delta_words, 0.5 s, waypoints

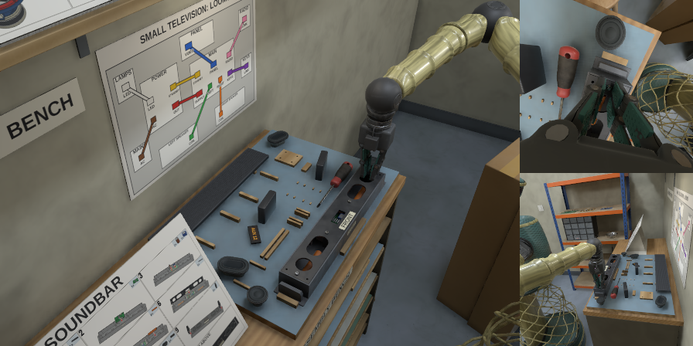R 299 809 1028, 0 100 0, 87 0 -50, 15. Base. Camera 897, 0 62 78, 100 1 0

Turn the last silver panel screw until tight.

R right 6 near 1 ccw 26 B500500500
